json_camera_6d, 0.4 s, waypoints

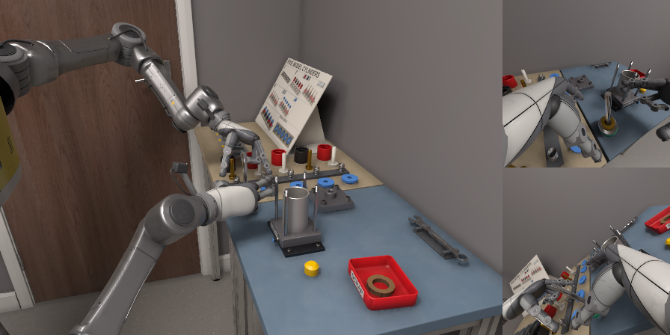R -18 33 857, 8 -22 97, 100 2 -8, 104, tips 9 -10 133, 25 112 135, 6 107 137, -11 44 71. L -13 9 975, 5 97 -23, -100 5 -5, 73, tips 9 10 133, 16 -111 135, 6 -47 80, -11 -44 71. Base. Camera 500, -2 -91 -42
{"right": {"position": [-0.018, 0.033, 0.857], "rotation": [0.002, -0.974, -0.225, 0.997, 0.020, -0.077], "gripper": 0.104, "thumb": [0.009, -0.010, 0.133], "index": [0.025, 0.112, 0.135], "middle": [0.006, 0.107, 0.137], "ring": [-0.011, 0.044, 0.071]}, "left": {"position": [-0.013, 0.009, 0.975], "rotation": [0.036, -0.227, -0.973, -0.998, 0.045, -0.047], "gripper": 0.073, "thumb": [0.009, 0.010, 0.133], "index": [0.016, -0.111, 0.135], "middle": [0.006, -0.047, 0.080], "ring": [-0.011, -0.044, 0.071]}, "base": [0.000, 0.000, 0.000]}

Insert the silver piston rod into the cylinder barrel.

{"right": {"position": [-0.010, 0.002, 0.867], "rotation": [-0.018, -0.939, -0.343, 0.998, 0.003, -0.060], "gripper": 0.074, "thumb": [0.012, 0.008, 0.134], "index": [0.025, 0.094, 0.136], "middle": [0.007, 0.095, 0.135], "ring": [-0.011, 0.044, 0.071]}, "left": {"position": [-0.012, 0.009, 0.974], "rotation": [0.036, -0.227, -0.973, -0.998, 0.045, -0.048], "gripper": 0.073, "thumb": [0.009, 0.009, 0.133], "index": [0.016, -0.112, 0.135], "middle": [0.007, -0.047, 0.079], "ring": [-0.011, -0.044, 0.071]}, "base": [0.000, 0.000, -0.001]}
